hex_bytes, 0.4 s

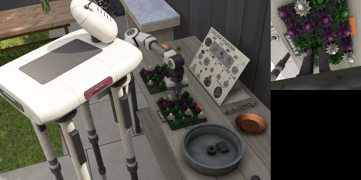R 117 1032 1274, 0 100 -1, 98 1 19, 12. Base. Camera 1959, -6 60 80, 99 10 0

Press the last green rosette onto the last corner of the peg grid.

CA57397F87F17F28DCFF9800800800
